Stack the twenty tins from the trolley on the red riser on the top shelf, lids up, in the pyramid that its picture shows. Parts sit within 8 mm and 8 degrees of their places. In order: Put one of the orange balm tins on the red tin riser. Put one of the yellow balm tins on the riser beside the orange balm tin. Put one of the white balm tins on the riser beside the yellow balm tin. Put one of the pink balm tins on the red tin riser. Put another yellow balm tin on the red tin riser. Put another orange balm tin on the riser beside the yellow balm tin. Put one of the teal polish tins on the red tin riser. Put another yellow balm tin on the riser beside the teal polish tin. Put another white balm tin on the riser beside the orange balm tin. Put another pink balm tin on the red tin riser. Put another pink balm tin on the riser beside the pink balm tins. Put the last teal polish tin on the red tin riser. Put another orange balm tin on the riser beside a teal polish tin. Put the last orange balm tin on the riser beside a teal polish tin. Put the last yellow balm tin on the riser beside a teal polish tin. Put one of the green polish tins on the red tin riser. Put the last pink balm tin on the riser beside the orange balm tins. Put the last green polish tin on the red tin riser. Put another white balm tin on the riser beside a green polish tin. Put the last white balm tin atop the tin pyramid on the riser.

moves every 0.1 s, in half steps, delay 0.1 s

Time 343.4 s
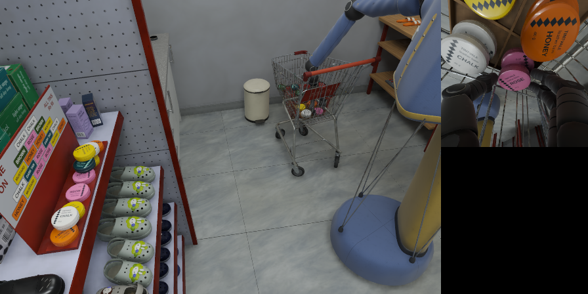C540 R656819721522596485576493565063t500455677i515541678m485542679e683639704

Ri500495500
Ri500495500
Rt500502500i500499500m500498500
Rt500507499i500496499m500494499
Rt500512498i500492498m500491498
Rt500513498i500490498m500490498
R499488498t500513498i500490498m500490498
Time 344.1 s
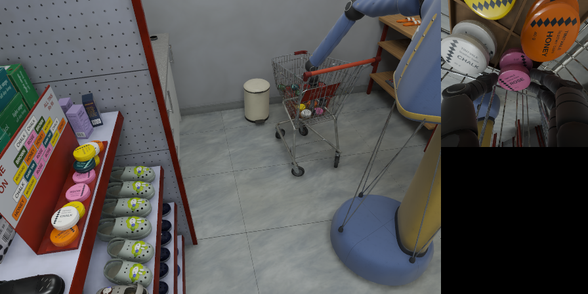C540 R656819721522596485576493565060t500457676i515538678m485540678e682639704

R497470499e515498505
R494448502e537490511
R491426506e545478517
R486410514
R476396533
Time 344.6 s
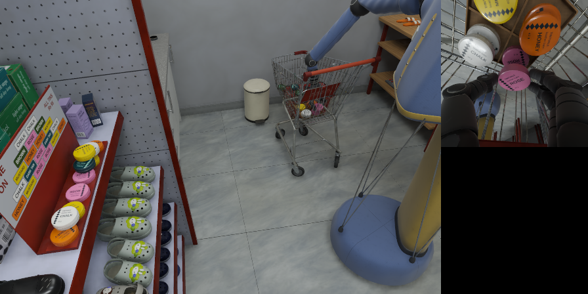C540 R654805723522596485575493565060t500457677i515538678m485540678e693632708

R470390548500504500500
R466388556502510499500
R471388557504518500500
R473386547506530504500
R479378534509540505500
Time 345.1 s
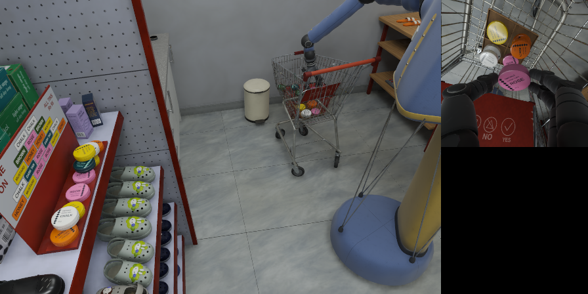C540 R646776737518597486584492554060t500457677i515538678m485540678e702617712

R485372517509544505500e560446511
R487370499509548505500
R486370486509552507500
R486374475507554508500
R485376467504556509500
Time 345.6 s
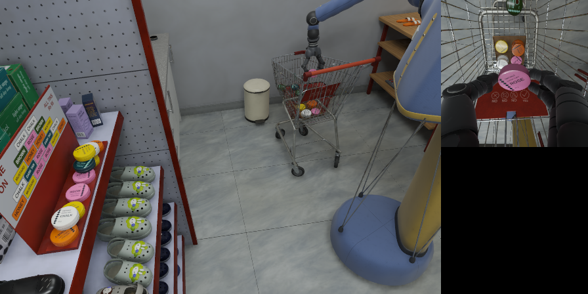C540 R642743737506599490599495512060t500457677i515538678m485540678e725603713

R480378460502558510500
R473380453502560510500
R465386445500560511500
R459392439498560511500
R453394435494562513500
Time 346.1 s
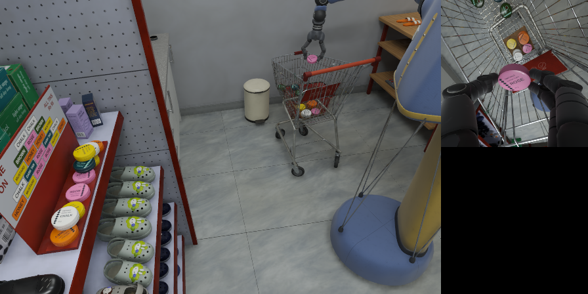C540 R634712726491599494591506458060t500457677i515538678m485540678e743598710

R450398432492560514500
R450402432492558512500
R446404429490558513500
R446408427488556513500
R442408424486554514500
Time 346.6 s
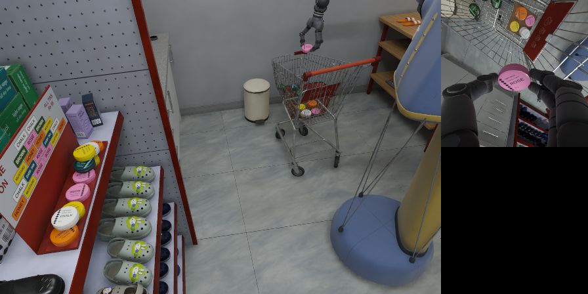C540 R619687709476597497554511417060t500457677i515538678m485540678e746596709

R443410426485550512500
R443412426485548512500
R441414426485544512500
R443418426487540511500
R448428434488532509500
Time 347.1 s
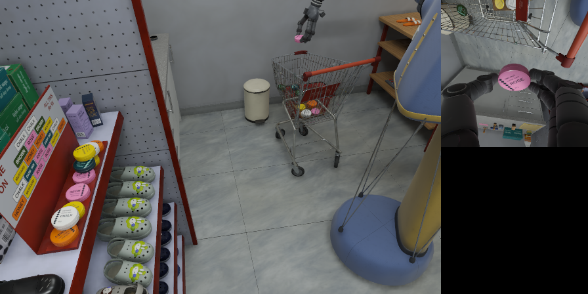C540 R604666692465594499517505402060t500457677i515538678m485540678e740594711

R457438444490524508500
R472456462493516505500e478472500
R488478479496508501500e494474500
hold
hold
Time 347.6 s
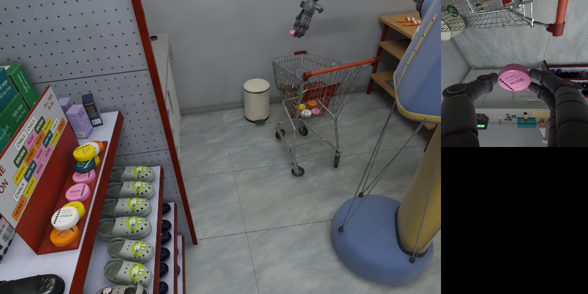C540 R595655682460592500500500400060t500457677i515538678m485540678e730588712

R501496497
hold
B500500501
B503503507
B507507517
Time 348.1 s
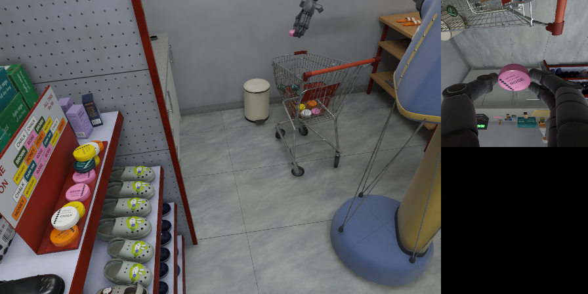C540 R594655681460592500501500400060t500457677i515538678m485540678e728588712

B511512528
R495498493500500500500 B515515537
B518519546
B521523554
B524526561
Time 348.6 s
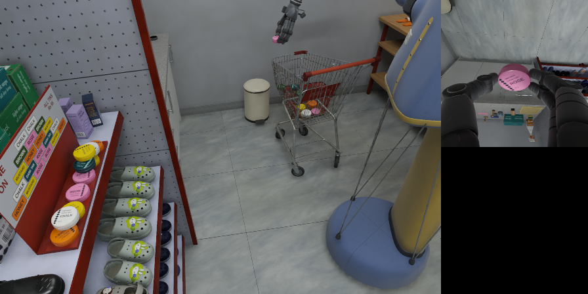C540 R559656657460592493516499401060t500457677i515538678m485540678e688588707

B526528568
B528531574
B529533578
B531534580
B531535582
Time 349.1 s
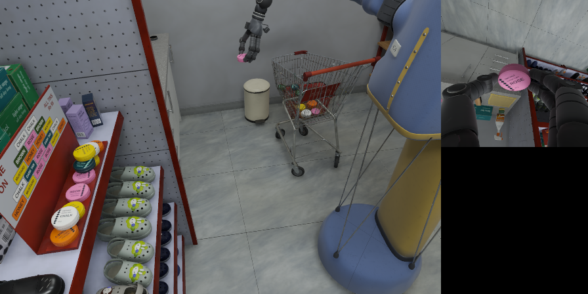C540 R507655600464592483542499409060t500457677i515538678m485540678e617588683

B531536583
B531535582
B530534580
B529533577
R504496499 B527530571
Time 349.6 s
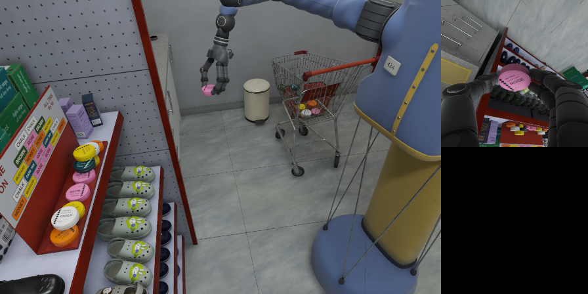C540 R469655523471592473567500425060t500457677i515538678m485540678e551588636

B525527566
B523525559
B520522551
B516517542
B513514534
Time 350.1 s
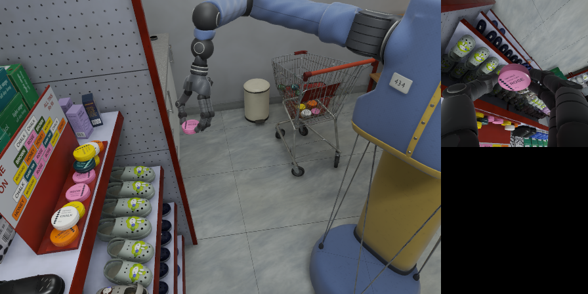C540 R458655465477592468581500441060t500457677i515538678m485540678e514588592

B509510524
B506506514
hold
hold
hold
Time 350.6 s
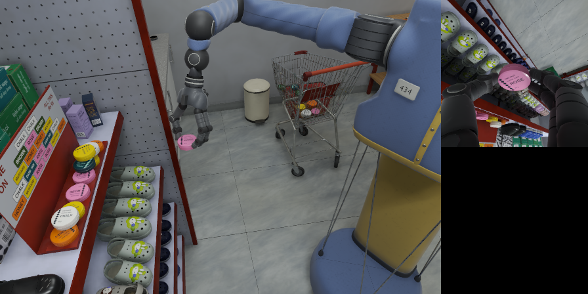C540 R457655451478592466583500445060t500457677i515538678m485540678e507589581

hold
hold
hold
hold
hold
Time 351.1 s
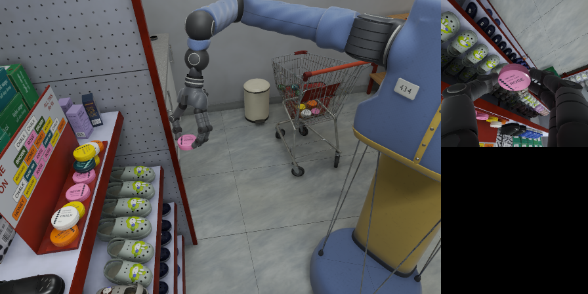C540 R457655451478592466583500445060t500457677i515538678m485540678e506588581

R483488485
R462480468
R441474452
R429470446503500501500
R418464440e453476430
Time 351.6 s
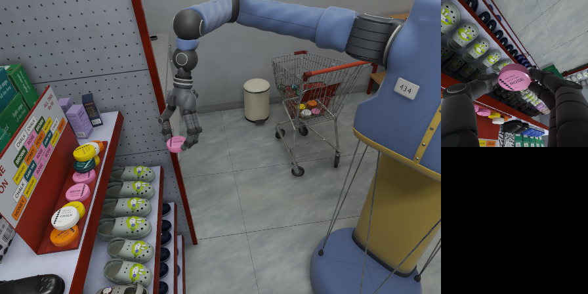C540 R444651443479592467583499445060t500457677i515538678m485540678e498585571

R413464437503498501500e454468421
R407464438
R405466438501500504500
R404470441502500506500
R402474442e464472409
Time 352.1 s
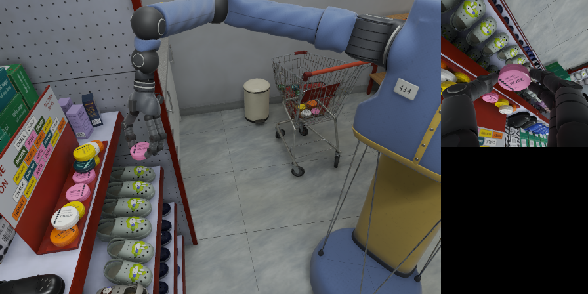C540 R421644429479592468584500446060t500457677i515538678m485540678e488579553

R399478445501500504500e471456408
R398480448501500504500e474458405
R398490454501500504500
R401500461501500504500
R411510470
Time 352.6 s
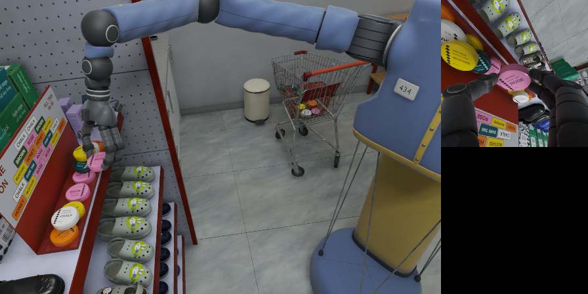C540 R390641414480593469585501447060t500457677i515538678m485540678e478569522

R430516480
R451522489
R470522495
R489514498
hold
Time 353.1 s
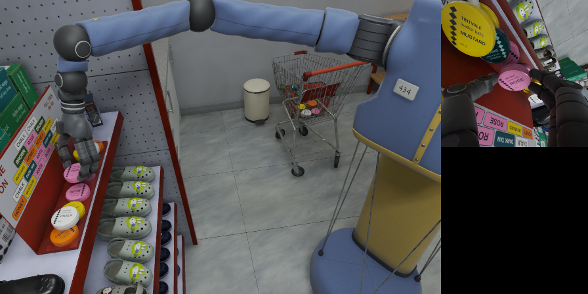C540 R377647411479593469585501447060t500457677i515538678m485540678e475571512

hold
hold
R504496500501500502500
hold
R503502501498498501500
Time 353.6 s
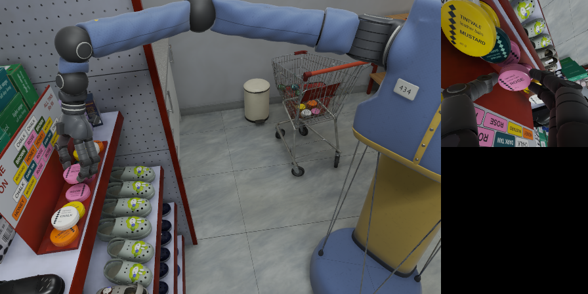C540 R377647411478593469585502447060t500457677i515538678m485540678e475572512

R503510501496496501500
R503520501496494501500
R503522501
R502522499
R504516499
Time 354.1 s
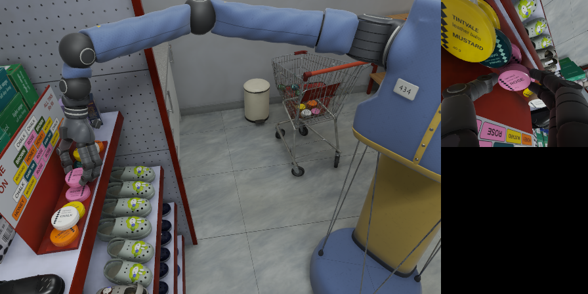C540 R377652412479592467586502450060t500457677i515538678m485540678e475575514

R504508499e498502490
Re498500490
hold
hold
hold
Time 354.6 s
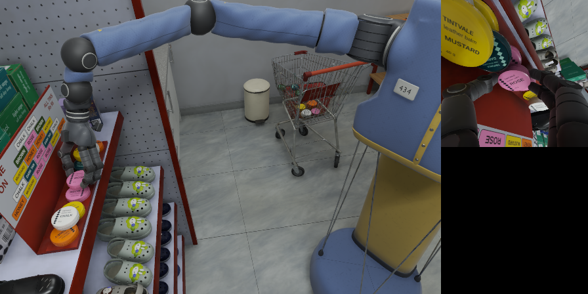C540 R377654411479592467586502450059t500457677i515538678m485540678e475575514

hold
Rt500510498i500493499m500493499
Rt500503500i500498500m500498500
Rt500499500i500501500m500501500
Rt500498500i500502500m500502500
Rt500497500i500503500m500503500
Rt500496500i500504500m500504500
Rt500495500i500507500m500505500
Rt500498500
hold
R504496500
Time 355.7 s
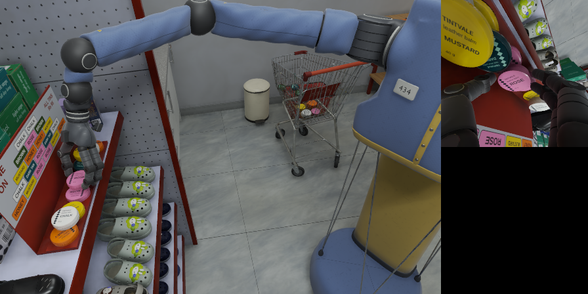C540 R377654411479592467586502450072t500451677i515545678m485546678e475575514

hold
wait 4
R505496496
R507496495
hold
hold
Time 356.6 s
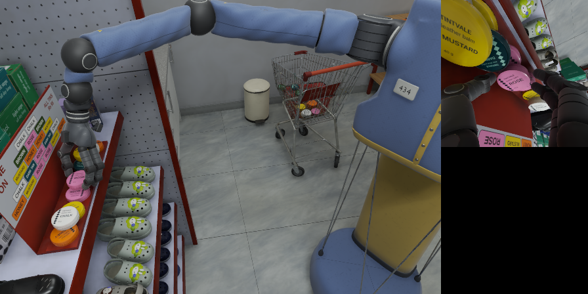C540 R377654411479592467586502450073t500451677i515546678m485547678e475575514

R504476499
R506456500
R524436501
R547432505
R579440514503498497500
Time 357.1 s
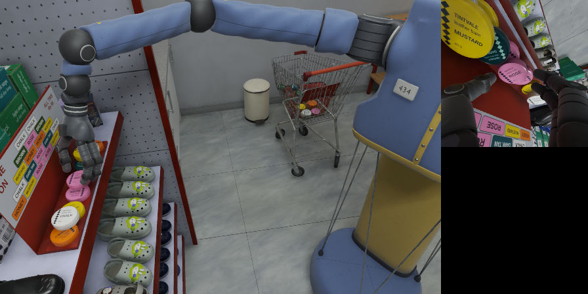C540 R379647411479592467586502450073t500451677i515546678m485547678e476572515

R606460523505498496500e514480552
R615484535507500495500e520472563
R616502545508500493500e521484565
R614516554510500492500e521500565
R612524561512498491500
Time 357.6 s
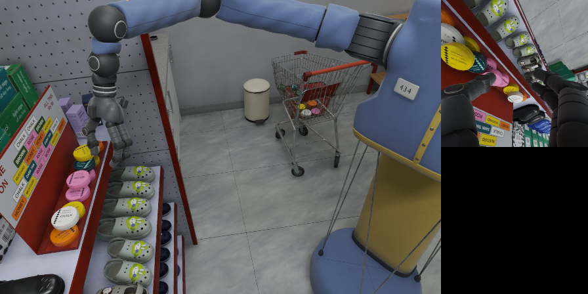C540 R404638418480594471586502450073t500451677i515546678m485547678e481566532

R611528564512498491500
R609530565511500489500
R608534567509500490500e522522562
R606534568510498492500e526516561
R602534568510498492500e529502557
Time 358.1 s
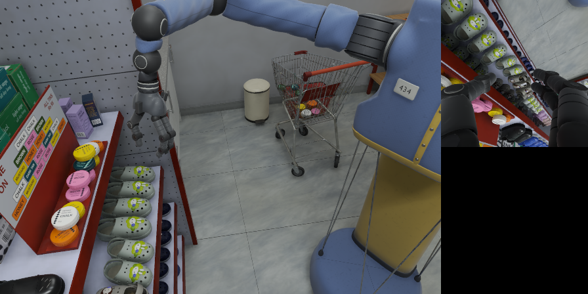C540 R436647436486597479587502450073t500451677i515547678m485547678e490571554

R593532562510500492500e531486552
R579526553506500493500e532480548
R564522544504500494500e526492539
R538512526e515498522
R516506509e504502505
